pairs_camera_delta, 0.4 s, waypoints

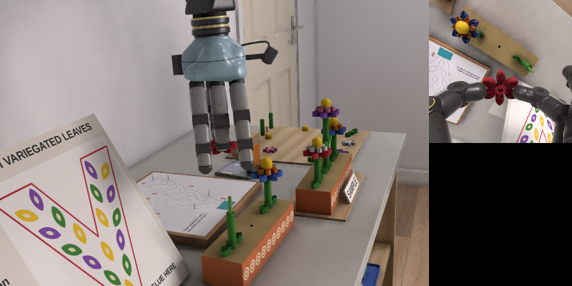R 11 3 825, 9 97 23, 5 23 -97, 37, tips 0 -32 158, 30 100 173, 0 28 160, -30 100 173. Camera 442, -7 -95 -29

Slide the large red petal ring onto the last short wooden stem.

position x=-11 y=+52 z=-31 rotation rx=-0.3 ry=-0.1 rz=+0.4 grip=-15 thumb thumb_x=+0 thumb_y=+4 thumb_z=-2 index index_x=+0 index_y=+0 index_z=+0 middle middle_x=+0 middle_y=-6 middle_z=-2 ring ring_x=+0 ring_y=+0 ring_z=+0
